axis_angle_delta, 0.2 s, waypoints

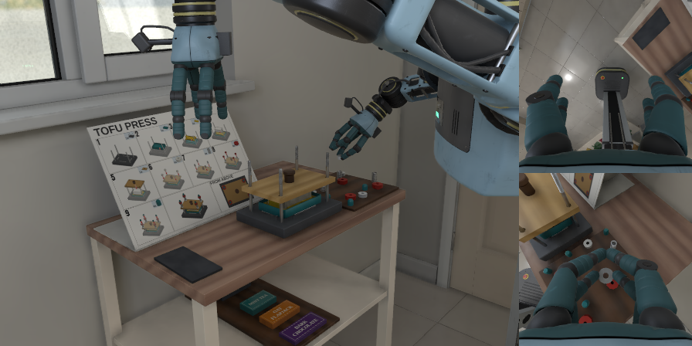R 259 -576 118, 69 17 -70, 24 -97 0, 0, tips 19 -5 131, 19 8 131, -19 18 131, -19 -17 131. L 495 87 347, 0 0 -100, 0 -100 0, 112, tips 19 66 131, 19 -66 131, -19 -66 131, -19 66 131. Base. Camera 335 778 489, 11 -95 -31, -99 -10 -3

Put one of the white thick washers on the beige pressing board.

right position: 3.9 3.8 3.8; rotation: 0.03 -0.08 1.00 6.0; thumb: 0.0 0.3 -0.1; index: 0.0 -0.5 -0.2; middle: 0.0 -0.5 -0.2; ring: 0.0 0.5 -0.2
left position: 0.0 0.0 0.0
base: 0.0 0.0 0.0
